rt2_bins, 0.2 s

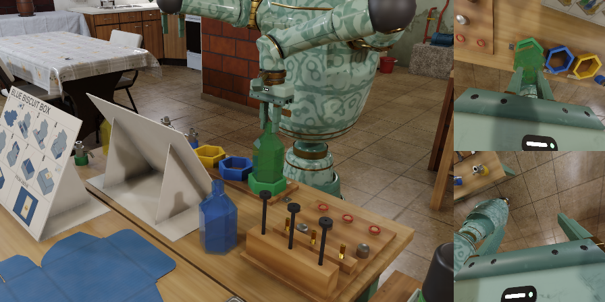R 210 -579 346, 0 0 -100, 0 -100 0, 110. L 370 150 201, 0 0 -100, 13 -99 0, 28. Base. Camera 1096 867 590, -57 -71 -42, -78 63 1

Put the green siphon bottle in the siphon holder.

0 128 128 128 128 128 128 0 128 128 124 128 128 128 254 128 128 128
